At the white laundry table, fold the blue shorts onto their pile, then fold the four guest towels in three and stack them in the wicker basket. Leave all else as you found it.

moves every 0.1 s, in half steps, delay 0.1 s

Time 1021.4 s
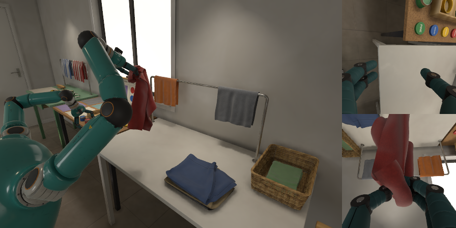C521 R459535462554557562424500565001t500491643i512508645m488511646e460550380 L359629536528591532560458568080t500549645i512452646m488452646e270587509

hold
hold
hold
hold
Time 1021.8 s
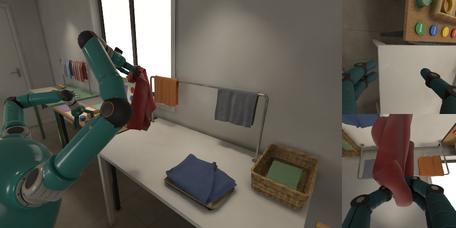C521 R459535463554557562424500565001t500491643i512508645m488511646e460550380 L359629536528591532560458568080t500549645i512452646m488452646e270587509

hold
hold
hold
hold
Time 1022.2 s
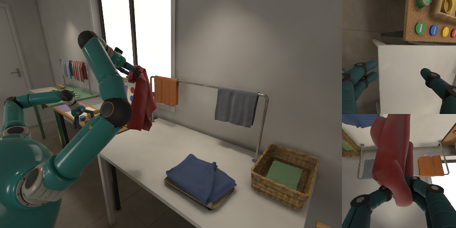C521 R459535463554557562424500565001t500491643i512508645m488511646e460550380 L359629536528591532560458568080t500549645i512452646m488452646e270587509

hold
hold
hold
hold
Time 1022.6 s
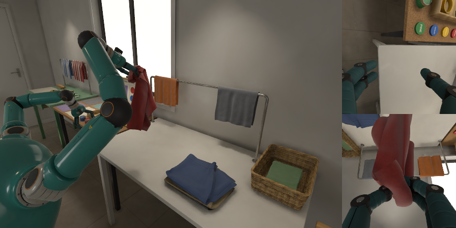C521 R459535463554557562424500565001t500491643i512508645m488511646e460550380 L359629536528591532560458568080t500549645i512452646m488452646e270587509

hold
hold
hold
hold
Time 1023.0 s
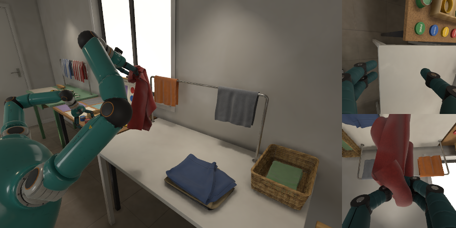C521 R459535463554557562424500565001t500491643i512508645m488511646e460550380 L359629536528591532560458568080t500549645i512452646m488452646e270587509

hold
hold
hold
hold
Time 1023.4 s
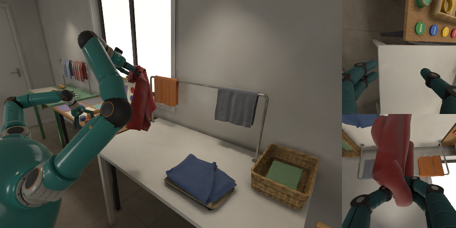C521 R459535463554557562424500565001t500491643i512508645m488511646e460550380 L359629536528591532560458568080t500549645i512452646m488452646e270587509

hold
hold
hold
hold
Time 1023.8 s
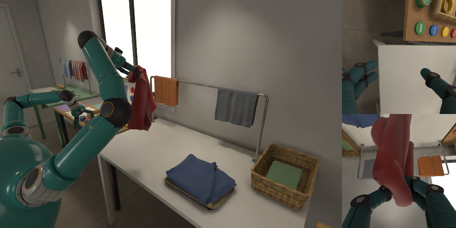C521 R459535463554557562424500565001t500491643i512508645m488511646e460550380 L359629536528591532560458568080t500549645i512452646m488452646e270587509

hold
hold
hold
hold
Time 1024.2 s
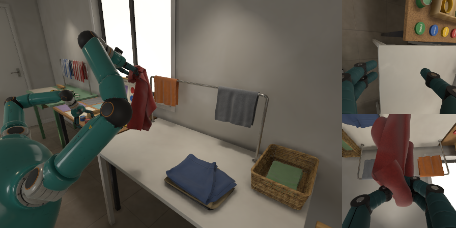C521 R459535463554557562424500565001t500491643i512508645m488511646e460550380 L359629536528591532560458568080t500549645i512452646m488452646e270587509

hold
hold
hold
hold
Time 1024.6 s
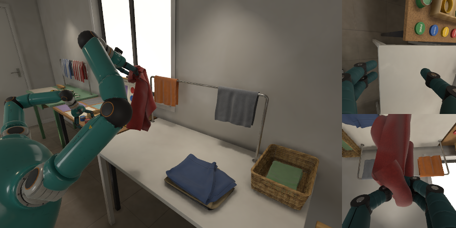C521 R459535463554557562424500565001t500491643i512508645m488511646e460550380 L359629536528591532560458568080t500549645i512452646m488452646e270587509

hold
hold
hold
hold
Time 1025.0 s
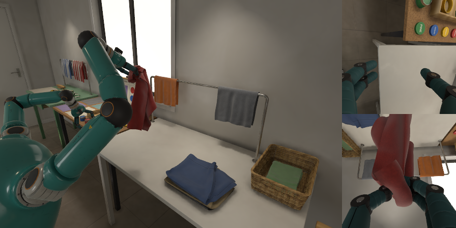C521 R459535463554557562424500565001t500491643i512508645m488511646e460550380 L359629536528591532560458568080t500549645i512452646m488452646e270587509

hold
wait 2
R501502510 L506496498502504496500
R501506520 L512490495505508490500i500501500
R499508527 L513488494506512489500
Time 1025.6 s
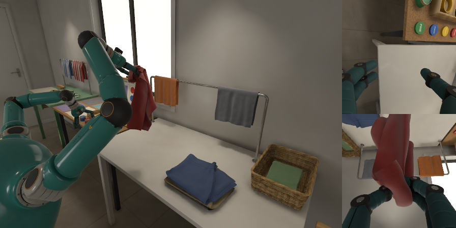C521 R460535463554557562424500565001t500491643i512508645m488511646e460550380 L360629536529590532560457567080t500549645i512452646m488452646e270587509

R498508531 L515488493508514488500t500499500m500501500
R500508534 L518486490508514485500
R502510536 L521484490508514482500i500501500
R500510540 L523484490510516484500t500496500i500504500m500504500
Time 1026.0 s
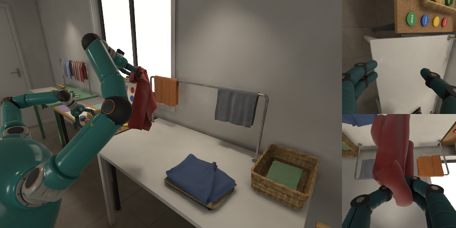C521 R460537470554558562424500565001t500491643i512508645m488511646e459551385 L364626534541585534561447559079t500548645i512453646m488453646e267586506

R500510543 L523484490511518482500t500499500i500501500m500501500
R501512544 L522482489510520481500t500497500i500503500m500504500
R501512544 L524482488510520481500t500501500i500500501m500501500
R501512544 L525480489511520480500t500501500i500500501m500500501
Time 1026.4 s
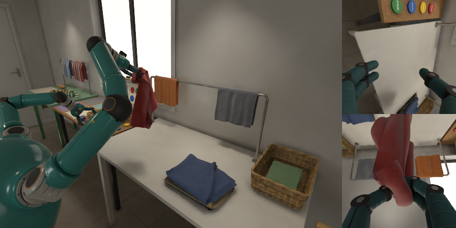C521 R460539479554558562424500565001t500491643i512508645m488511646e458551391 L369622532556576533560435546075t500546645i512455646m488455646e263586503

R501512544 L526482491511520480500i500501500m500500501
R499512545 L525482489511520480500t500499500i500501500
R501512544 L525482489510518481500t500501500i500500499m500500499
R501512544 L525482489510518481500t500495500i500502500m500503500
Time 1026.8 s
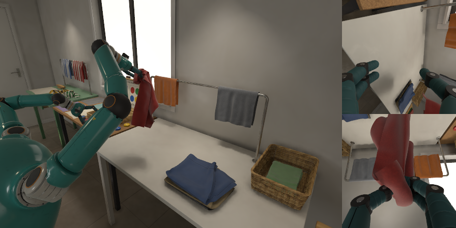C521 R460542489554558562424500565001t500491643i512508645m488511646e455552398 L375618529571563530555423531074t500547645i512456647m488455647e260585500

R500510543e484500524 L523484490510518481500t500499500i500500499m500500499
R500510540 L522484492508518482500t500495500i500504500m500503500
R500508537 L522484492510516484500t500499500i500501500m500501500
R502510536 L522486492510514484500t500499500m500500501
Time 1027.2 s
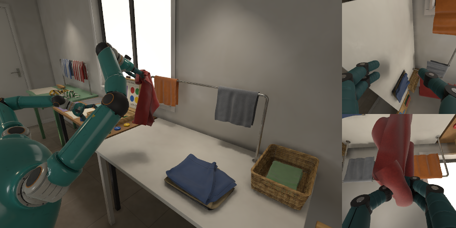C521 R460544498554558562424500565001t500491643i512508645m488511646e452552404 L381614527583551523547414518071t500544645i512457646m488457647e259586499

R502510530 L519490492507514486500t500501500i500499500m500499500
R501508526 L516490494506512489500e501512507
R500506521 L513490494506510489500e502516509
R499502514 L507494496
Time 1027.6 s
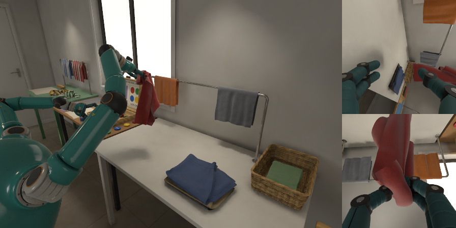C521 R460547505554558562424500565001t500491643i512508645m488511646e449554410 L385611525590540517539409509070t500544645i512457646m488457647e260587500

L503498497502502499500
L500502500
hold
hold
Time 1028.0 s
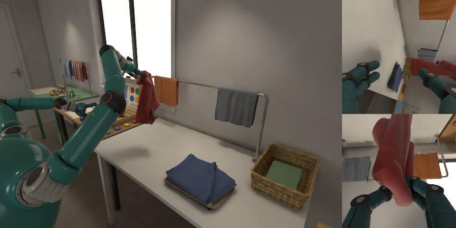C521 R460547507554557562424500565001t500491643i512508645m488511646e448554411 L386610525591537515537407506070t500544645i512457646m488457647e260588501

R500500500
hold
hold
hold
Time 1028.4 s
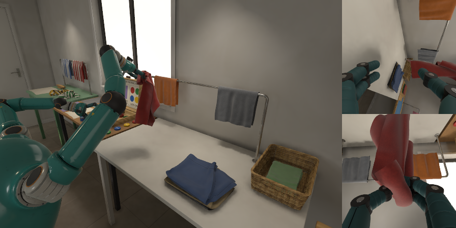C521 R460547507554557562424500565001t500491643i512508645m488511646e448554411 L386610525591538515537407506070t500544645i512457646m488457647e260588501

hold
hold
hold
hold
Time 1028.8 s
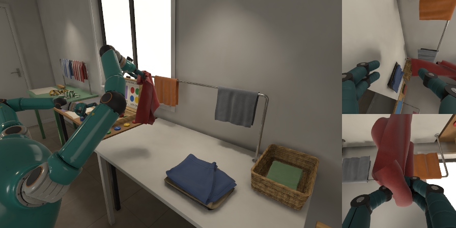C521 R460547507554557562424500565001t500491643i512508645m488511646e448554411 L386610525591538515537407506070t500544645i512457646m488457647e260588501

hold
hold
hold
hold
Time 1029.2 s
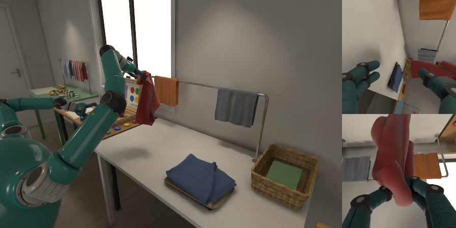C521 R460547507554557562424500565001t500491643i512508645m488511646e448554411 L386610525591538515537407506070t500544645i512457646m488457647e260588501

hold
hold
hold
hold
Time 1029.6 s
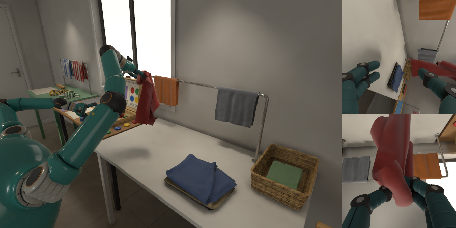C521 R460547507554557562424500565001t500491643i512508645m488511646e448554411 L386610525591538515537407506070t500544645i512457646m488457647e260588501

hold
hold
hold
hold
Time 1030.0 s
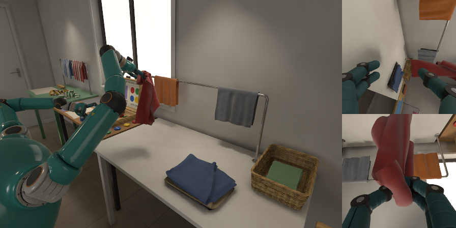C521 R460547507554557562424500565001t500491643i512508645m488511646e448554411 L386610525591538515537407506070t500544645i512457646m488457647e260588501

hold
hold
hold
hold
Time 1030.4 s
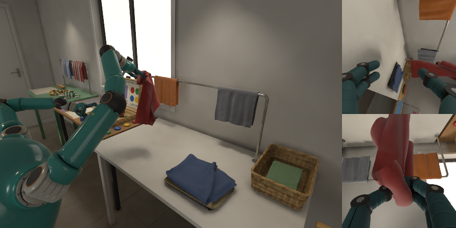C521 R460547507554557562424500565001t500491643i512508645m488511646e448554411 L386610525591538515537407506070t500544645i512457646m488457647e260588501

hold
hold
hold
hold
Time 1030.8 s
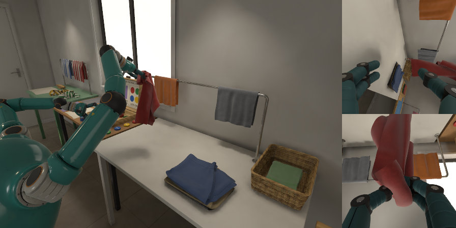C521 R460547507554557562424500565001t500491643i512508645m488511646e448554411 L386610525591538515537407506070t500544645i512457646m488457647e260588501

hold
hold
hold
hold
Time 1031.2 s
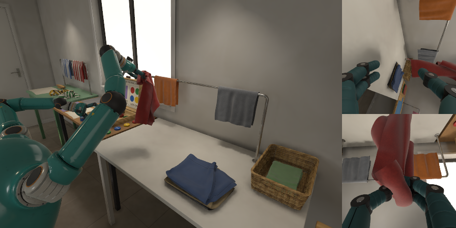C521 R460547507554557562424500565001t500491643i512508645m488511646e448554411 L386610525591538515537407506070t500544645i512457646m488457647e260588501

hold
hold
hold
hold
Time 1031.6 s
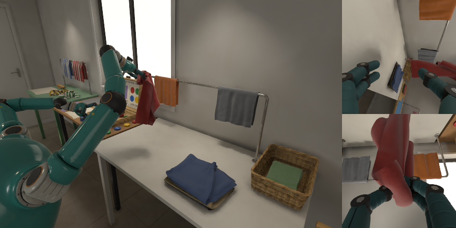C521 R460547507554557562424500565001t500491643i512508645m488511646e448554411 L386610525591538515537407506070t500544645i512457646m488457647e260588501

hold
hold
hold
hold
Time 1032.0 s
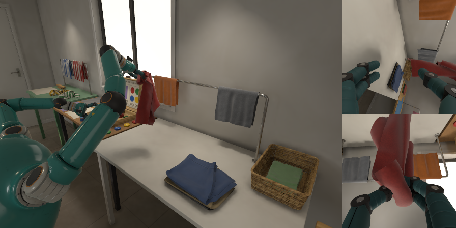C521 R460547507554557562424500565001t500491643i512508645m488511646e448554411 L386610525591538515537407506070t500544645i512457646m488457647e260588501

hold
hold
hold
hold
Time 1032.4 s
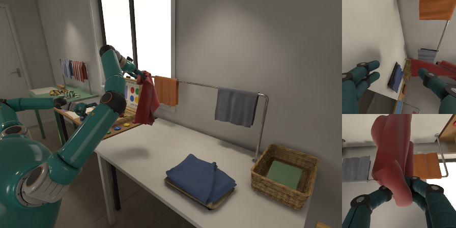C521 R460547507554557562424500565001t500491643i512508645m488511646e448554411 L386610525591538515537407506070t500544645i512457646m488457647e260588501

hold
hold
hold
hold
hold
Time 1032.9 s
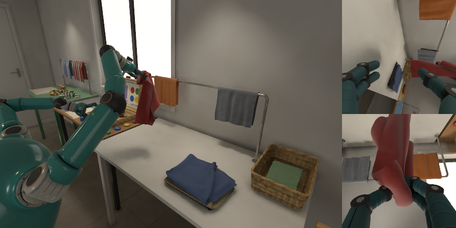C521 R460547507554557562424500565001t500491643i512508645m488511646e448554411 L386610525591538515537407506070t500544645i512457646m488457647e260588501

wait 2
R500500497500494500500 L507502502500500497500
R500502494500488500500 L514506501500498494500
R503504492500484500500 L517508501502496493500
R503504492501484502500 L520510501502496493500
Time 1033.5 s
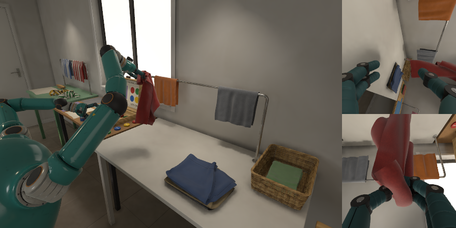C521 R460547507551557564422501562001t500491643i512508645m488511646e450555409 L387610525592536516535407506070t500544645i512457646m488457647e261588502

R503504492500482500500 L521510500502496493500
R502504493500480500500 L523510499502496490500
R503504492500478500500t500525485 L524510498502496490500
R503504492500478500500 L526512496502496490500
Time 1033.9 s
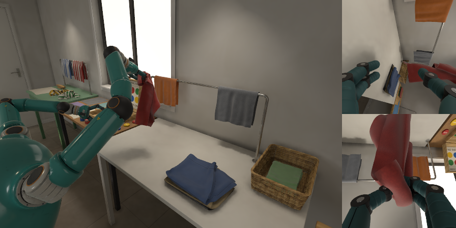C521 R461548505542557571414500551001t500491642i512508645m488511646e456557405 L392612525594530519529405505070t500544645i512457646m488456647e264588505

R504504489500478500500 L527512498502494490500
R504504489500476500500 L527512495502494490500
R504504489500474500500i500479489 L529512491504494489500
R504506489500474500500 L531514490502494487500
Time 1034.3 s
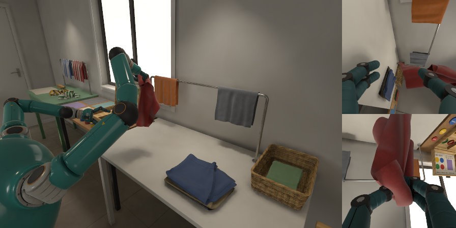C521 R461549503529557577406500535001t500492642i512508645m488511646e462561401 L398615524595523523523403505070t500544645i512457646m488456647e270589509

R504506489500472500500m500476487e521514479 L531514487502494487500
R505506490500472500500 L529516485504494486500
R505506488500472500500 L528516481504496486500
R504506489500472500500 L527518479504496489500
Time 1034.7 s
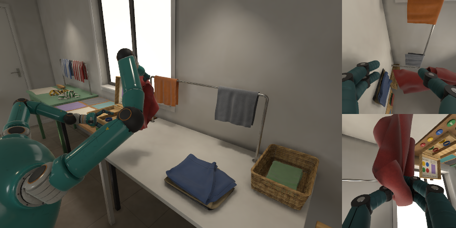C521 R461550501512557581401500515001t500492642i512508645m488511646e466564397 L405618521595514527513401504070t500544645i512457646m488456647e278592515

R504506489500472500500 L529518478504498489500
R504506489500472500500 L529518475504502486500t500501500i500499500e544524523
R505506490500472500500 L529518475504504486500
R505506490500470500500 L529518472504504486500
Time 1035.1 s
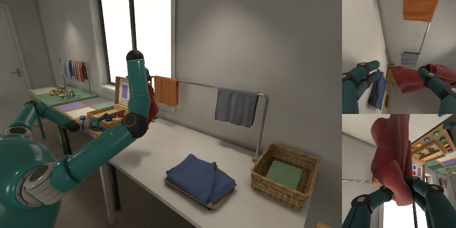C521 R462552498495557582400500494000t500492642i512508645m488512646e470569395 L411622517596504528504400501070t500544645i512457646m488456647e287597521

R504506489500470500500 L528520471504504486500
R504506489500472500500 L529520470504504486500t500501500i500499500m500499500
R503506492500474500500 L529520470502504487500
R503506492500474500500 L529520470502504487500
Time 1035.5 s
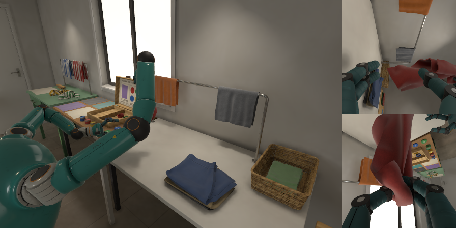C521 R462553496477557579404500472000t500493642i512508645m488512646e471572397 L417625510596493525493400499071t500545645i512456646m488456647e297606525

R503506492500474500500 L529518470505504488500
R503506492500476500500 L526518469504502489500t500501500i500499500m500499500
R501504492500476500500 L525518468504502489500
R502504493500476500500 L525518468504504489500
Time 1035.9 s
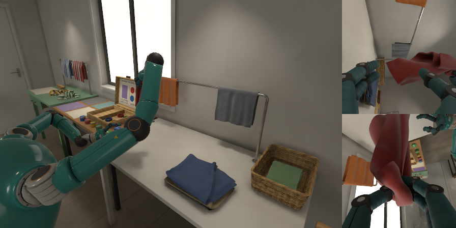C521 R463554494462557573411500454000t500493642i512508645m488512646e470574400 L423629504596483523484401497073t500545645i512456646m488456647e307616527

R502504493500478500500 L524518469502504490500e540534497
R502504493500480500500m500475487 L521516469502502490500i500499500e540530497
R502504493499482498500 L519514470503502492500
R503504495499484498500 L518514472502502493500
